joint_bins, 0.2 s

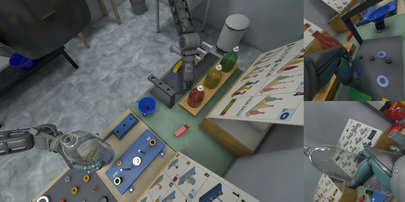R joints 78 74 -123 126 -65 -51 -129, 498 -197 238, 52 85 9, 85 -52 -7, 74, tips 12 3 124, 21 92 125, 4 92 125, -12 94 121. L joints 41 68 -69 100 82 -34 -22, 496 300 20, 0 1 -100, -69 72 0, 21, tips 17 -22 106, 17 -72 108, 6 -44 74, -10 -40 66. Torso joints 385. Base. Camera 697 -78 710, -34 24 -91, 73 68 -9

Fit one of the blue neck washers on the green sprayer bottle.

128 128 128 128 128 128 128 156 128 128 128 128 128 128 128 128 128 128 128 128 125 124 127 123 126 132 126 56 128 128 128 128 128 128 128 128 128 128 128 128 128 128 128 128
